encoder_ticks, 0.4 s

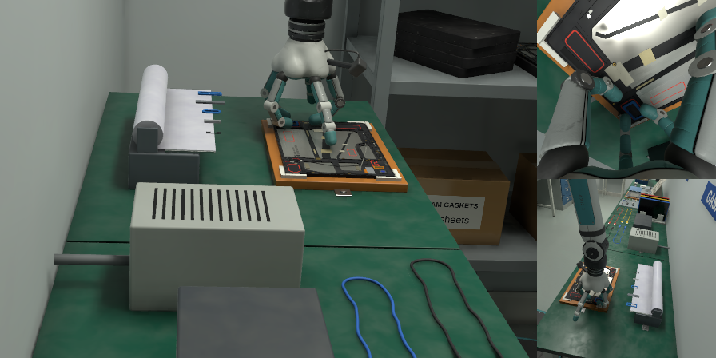R joints -8 63 104 0 12 -1, 515 68 19, 0 0 -100, 99 15 0, 37, tips 0 -23 130, 112 -36 129, 18 22 132, -17 21 132, -111 -36 130. Torso joints 866. Base. Camera 503 1506 488, 4 -93 -37, -100 -6 6
1953,2767,3235,2053,2190,2039,37,0,-23,130,112,-36,129,18,22,132,-17,21,132,-111,-36,130,866,0,0,2048

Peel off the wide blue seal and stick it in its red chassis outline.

1953,2769,3233,2052,2190,2040,47,0,-28,130,111,-36,130,21,26,134,-21,26,133,-111,-36,129,866,0,0,2048
